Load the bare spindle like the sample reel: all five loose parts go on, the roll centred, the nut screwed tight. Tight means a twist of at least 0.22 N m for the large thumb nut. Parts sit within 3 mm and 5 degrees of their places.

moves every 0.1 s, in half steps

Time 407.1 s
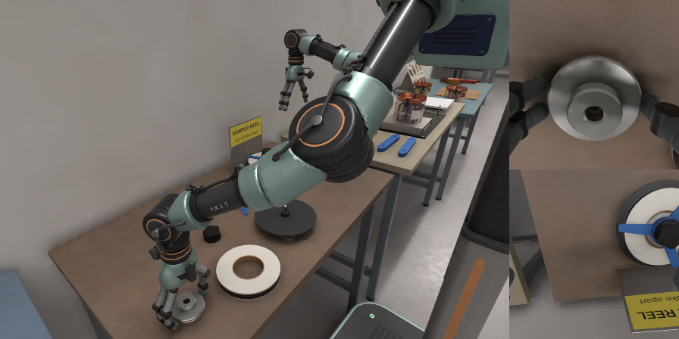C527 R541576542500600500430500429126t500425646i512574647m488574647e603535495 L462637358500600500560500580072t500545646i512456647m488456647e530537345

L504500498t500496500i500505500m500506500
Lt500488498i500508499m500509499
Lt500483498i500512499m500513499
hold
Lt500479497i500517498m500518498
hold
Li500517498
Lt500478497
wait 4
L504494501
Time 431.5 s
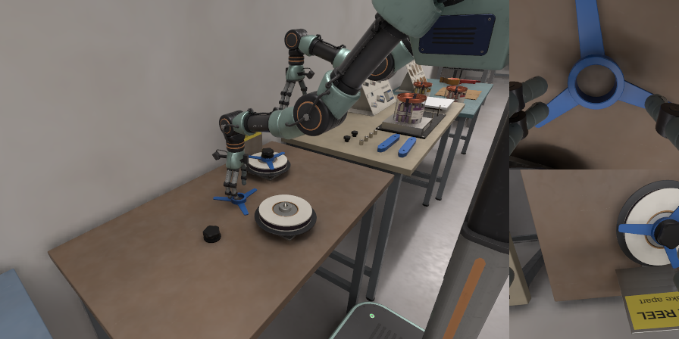C527 R542576542500600500430500429126t500425646i512574647m488574647e603535494 L485629468500600500536500593077t500549646i512455646m488455646e540547414

Lt500495500i500507500m500507500
Li500501500m500501500
L503502500i500502500m500503500
L502518501t500496500
L502530501t500496500
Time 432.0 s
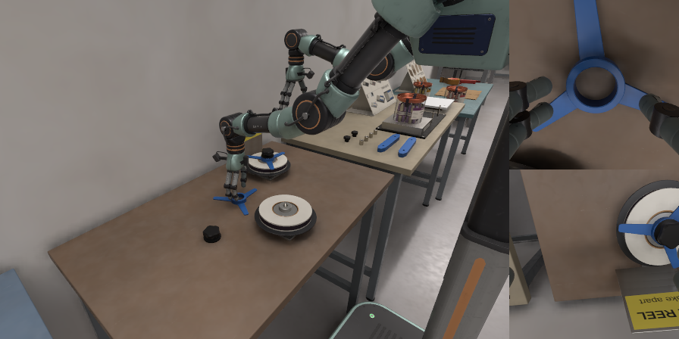C527 R541576542500600500430500429126t500425646i512574647m488574647e603535494 L485632468500600500536500593069t500545646i512459646m488459647e540547415

L502532501t500499500i500501500
L500524500t500496500i500504500m500504500
L501514498t500496500i500505500m500505500
Lt500488500i500512500m500512500
L504498498t500488500i500511500m500512500
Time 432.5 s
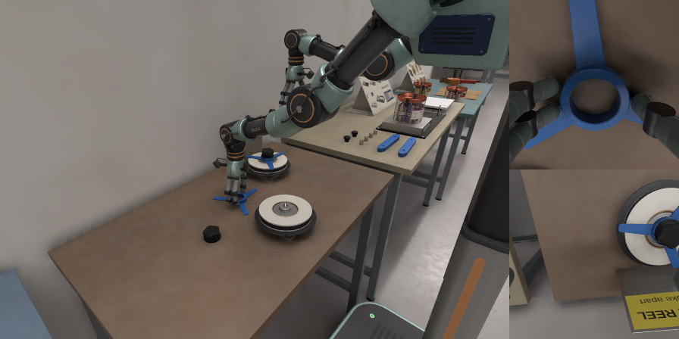C527 R541576543500600500430500429126t500425646i512574647m488574647e603535494 L484637468500600500536500593053t500537646i512466647m488466647e537544418

Lt500489500i500505500m500505500
Lt500499499i500501500
Lt500494498i500505499m500504499
Lt500489497i500510498m500509498
Lt500485497i500512498m500511498
Lt500486497
hold
Li500512498
Lm500510498
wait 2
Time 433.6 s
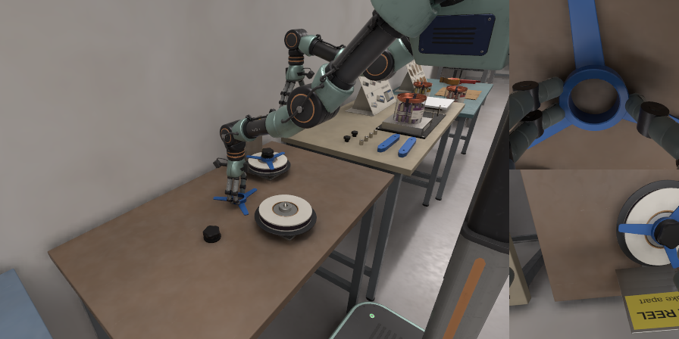C527 R541576542500600500430500429126t500425646i512574647m488574647e603535494 L485637468500600500536500593048t500533645i512468647m488469646e537544418

L502474497501506498500
L504452495501514498500
L510428490500518500500
L518416484500518500500
L532418472500518500500
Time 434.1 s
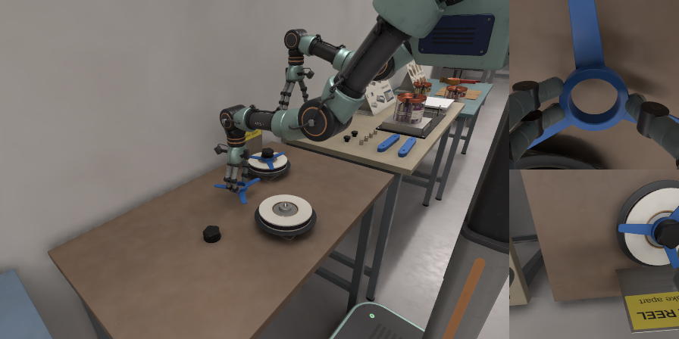C527 R541576542500600500430500429126t500425646i512574647m488574647e603535494 L487622466500600501547499588048t500533645i512468647m488469646e543550412

L546432457500518500500
L562454444500518500500
L573468435498518499500
L578482429498518499500
L581490429498518499500
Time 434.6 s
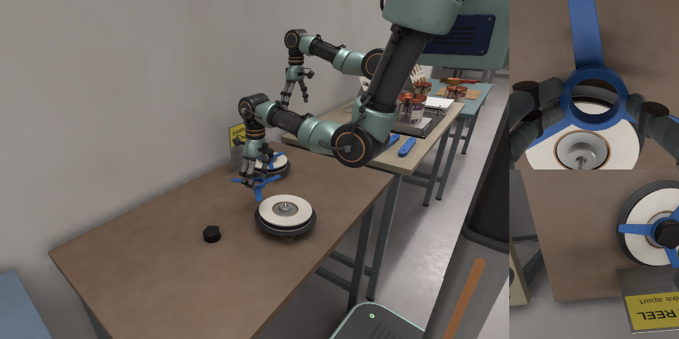C527 R541576542500600500430500429126t500425646i512574647m488574647e603535494 L503612451500600501561500579048t500533645i512468647m488469646e559559396

L581496429498518499500
L580500430498518499500
L570506436500518500500
L559510447500518500500
L542518462500518500500
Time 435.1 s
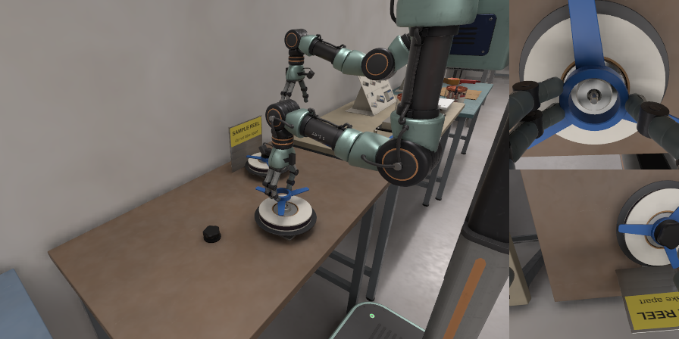C527 R542576542500600500430500429126t500425646i512574647m488574647e603535495 L521614435500600501573500568048t500533645i512468647m488469646e577561380

L522522482500516500500
L509518492498512499500
hold
hold
hold
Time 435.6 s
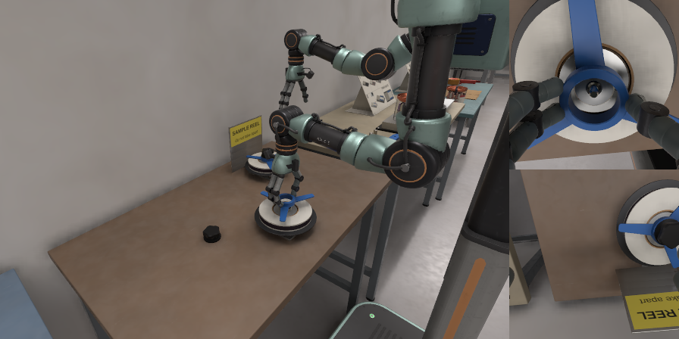C527 R541576543500600500430500429126t500425646i512574647m488574647e603535495 L522617433500600500577500563048t500533645i512468647m488469646e580561378

hold
L501502498
L501506498
L500508500
L502508501
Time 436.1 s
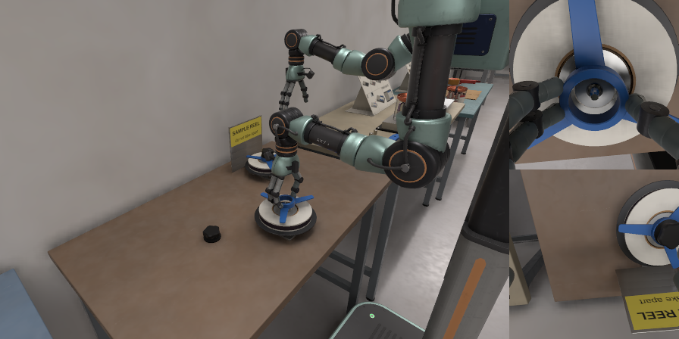C527 R541576542500600500430500429126t500425646i512574647m488574647e603535495 L522619433500600500577500563048t500533645i512468647m488469646e579561377

L503510500
L503510500
L501510498
L501508498502500501500
L501508498
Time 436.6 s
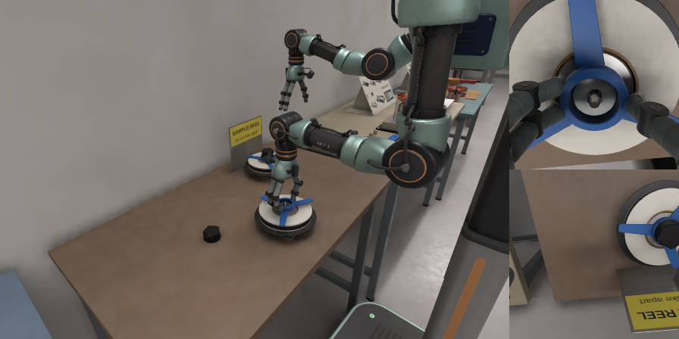C527 R541576542500600500430500429126t500425646i512574647m488574647e603535495 L522621433500600501577500563048t500533645i512468647m488469646e579561377

L503510500
L503510500
L503508500
hold
L501498498
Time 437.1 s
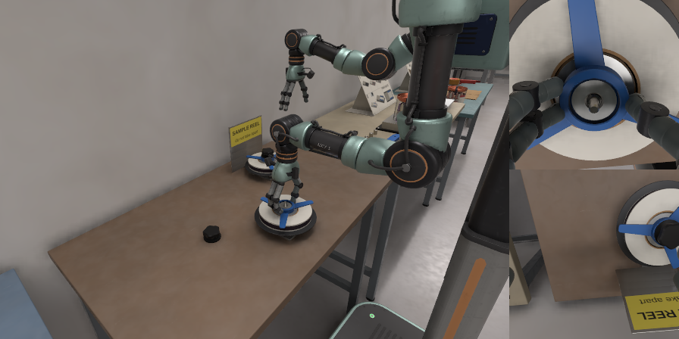C527 R542576542500600500430500429126t500425646i512574647m488574647e603535495 L522623434499600501577500563048t500533645i512468647m488469646e579561377

hold
hold
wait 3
L503498500t500488498i500511498
Lt500494499i500505499m500504499
L503496500t500501500i500499500m500499500
